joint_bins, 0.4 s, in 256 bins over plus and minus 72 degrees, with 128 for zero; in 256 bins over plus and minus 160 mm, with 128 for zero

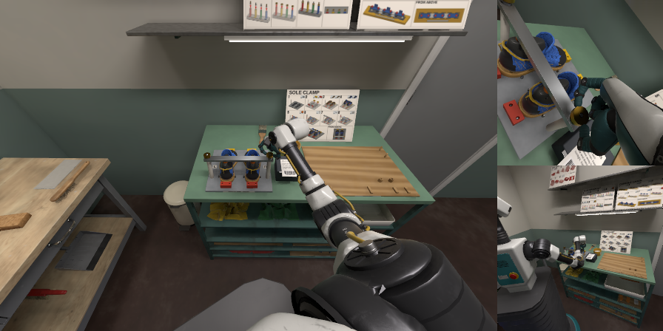R joints 25 33 88 33 -76 -1, 545 -435 154, 0 1 -100, 100 -1 0, 10, tips 5 29 106, 30 63 107, 7 44 70, -10 42 62, -21 41 55. Torso joints 455. Base. Head -30 45. Camera 62 -46 710, 61 -35 -71, -50 -87 0

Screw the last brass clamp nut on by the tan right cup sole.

128 128 128 128 128 128 0 132 129 128 125 126 127 128 128 128 128 128 128 128 128 128 128 128 128 128 128 128
